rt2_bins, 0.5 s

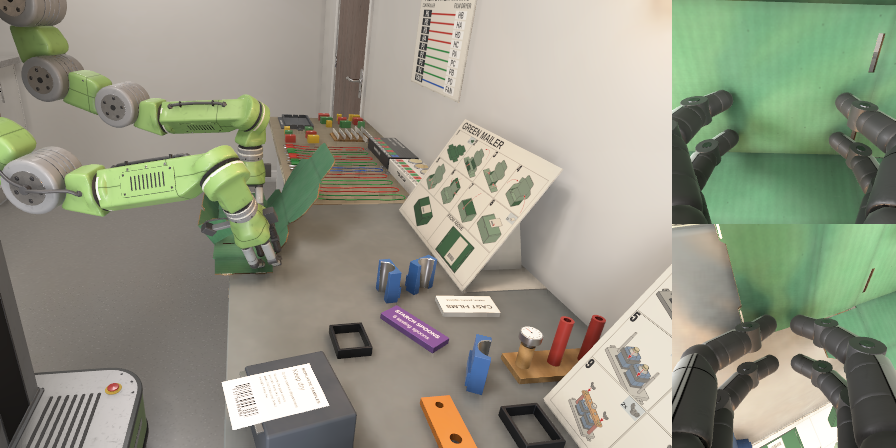R 592 -201 882, 34 41 -84, -1 90 44, 10, tips 19 -13 147, 18 13 147, -18 13 146, -18 -13 146. L 563 40 867, 1 0 -100, 0 100 0, 80, tips 19 48 147, 18 -48 146, -18 -48 146, -18 48 146. Base. Camera 539 -1066 1353, 20 89 -41, 98 -18 7

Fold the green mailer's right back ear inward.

0 145 131 126 146 144 128 235 128 128 128 128 128 128 128 128 128 128 128 128 128 128 128 128 128 128 95 128 128 128 128 128 129 128 128 128 128 127 129 128 128 128
